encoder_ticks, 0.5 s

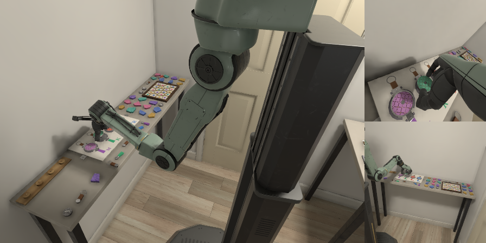R joints 20 15 92 -22 -76 54, 626 -258 35, 17 7 -98, 33 -94 -1, 26, tips 22 25 129, 22 87 131, 8 53 77, -13 51 68. Torso joints 714. Base. Camera 79 523 787, 13 -79 -60, -98 -18 3
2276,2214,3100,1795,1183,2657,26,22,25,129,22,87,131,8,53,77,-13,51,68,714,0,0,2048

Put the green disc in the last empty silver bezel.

2284,2212,3075,1786,1209,2657,11,22,32,127,23,80,129,8,53,77,-13,51,68,714,0,0,2048
